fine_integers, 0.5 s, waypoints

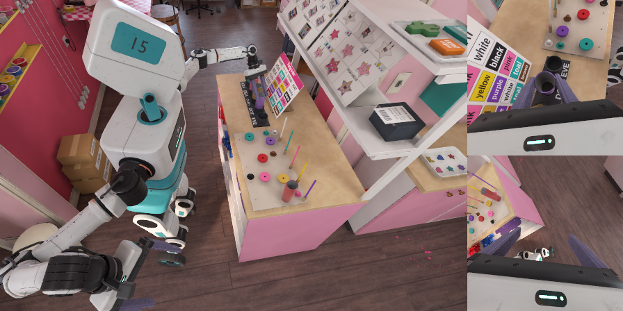R 211 -466 1191, 42 19 -89, -33 -88 -34, 128. L 481 569 987, 35 -45 -82, -79 -61 0, 52. Base. Camera 378 -573 1878, -2 61 -80, 100 9 4
21072,-46592,119125,-27451,5851,-5555,12800,48136,56899,98659,24831,-12208,7873,5228,0,0,0

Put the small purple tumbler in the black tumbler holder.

21062,-46594,119131,-27450,5853,-5556,12800,48098,56868,98550,24816,-12175,7837,7628,-30,3,-1
